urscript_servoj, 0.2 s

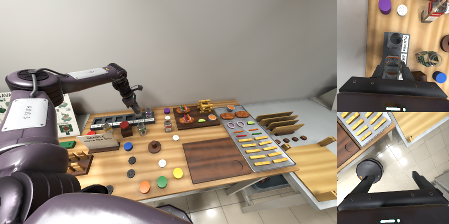R joints 6 130 -15 105 -72 37 103, 362 -506 269, 0 0 -100, 0 -100 0, 110. L joints 105 55 -123 67 -64 27 45, 576 414 101, 12 -22 -97, -87 -48 0, 43. Torso joints 766. Base. Head 20 44. Camera 132 28 620, 67 25 -70, 34 -94 0
servoj([0.1125, 2.2772, -0.2607, 1.8318, -1.2510, 0.6456, 1.8034]) # right
rq_move(0) # right
servoj([1.8386, 0.9537, -2.1536, 1.1701, -1.1094, 0.4660, 0.7839]) # left
rq_move(155) # left
set_torso([0.766])
set_base([0.000, 0.000, 0.0000])
set_head([0.3517, 0.7752])

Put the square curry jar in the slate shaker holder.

servoj([1.8395, 0.9554, -2.1520, 1.1758, -1.1100, 0.4631, 0.7867]) # left
rq_move(168) # left
